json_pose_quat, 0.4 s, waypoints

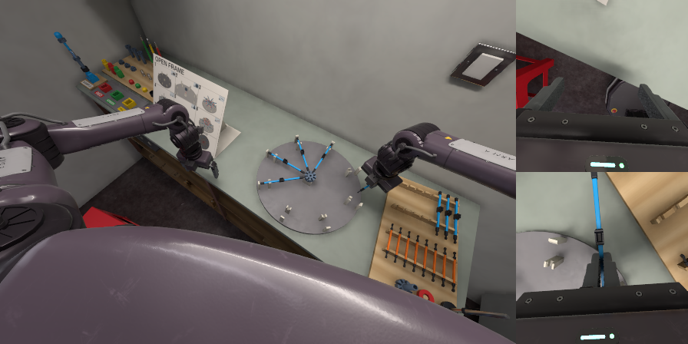R 541 -298 848, 18 -18 -97, -71 -71 0, 5. L 436 332 828, 0 0 -100, 0 -100 0, 110. Base. Camera 121 18 1484, 49 13 -86, 26 -96 0
{"right": {"position": [0.541, -0.298, 0.848], "rotation": [0.050, 0.917, -0.379, 0.117], "gripper": 0.005}, "left": {"position": [0.436, 0.332, 0.828], "rotation": [0.000, 1.000, 0.000, -0.001], "gripper": 0.110}, "base": [0.000, 0.000, 0.000]}

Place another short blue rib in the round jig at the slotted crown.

{"right": {"position": [0.562, -0.182, 0.854], "rotation": [0.068, 0.853, -0.505, 0.108], "gripper": 0.000}, "left": {"position": [0.436, 0.333, 0.828], "rotation": [0.001, 1.000, 0.000, 0.000]}}
